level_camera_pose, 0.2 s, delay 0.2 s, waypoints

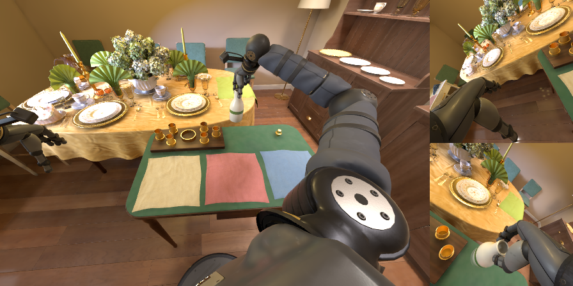R 106 302 623, 0 100 0, -11 0 99, 26, tips 15 25 124, 23 66 125, 5 66 125, -10 43 56, -22 42 51. L -489 333 286, 0 100 0, 39 0 -92, 96, tips 15 12 123, 21 -106 124, 4 -106 125, -13 -107 122, -28 -104 102. Base. Head -38 45. Camera 1356, 0 71 71, 100 0 0
R526575406500600500489500599026t500500500i500500500m500500500r500500500l500500500 L378583321500600500539500408096t500500500i500500500m500500500r500500500l500500500 B500500500 E500500

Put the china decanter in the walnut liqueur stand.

R503575401500600500484500599012t504533487i498482494m500484493l501500501 L378583321500600500540500408096
